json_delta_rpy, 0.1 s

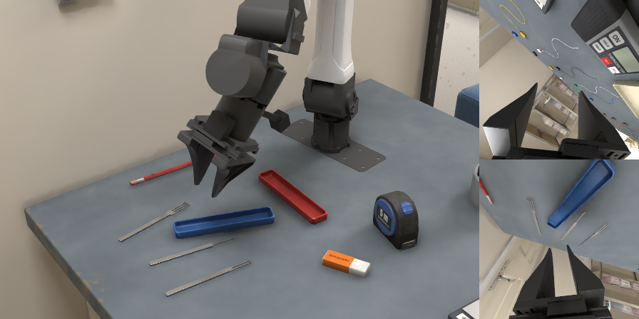R 381 -245 90, 53 -18 -83, -23 91 -34, 28. L 285 306 124, 81 -8 -58, -24 86 -44, 75. Camera 879 391 626, -56 -64 -53, -74 67 -2

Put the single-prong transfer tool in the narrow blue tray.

{"right": {"position": {"x": 7.7, "y": 2.9, "z": -6.8}, "rotation": {"roll": 3.7, "pitch": -1.4, "yaw": -5.7}}}
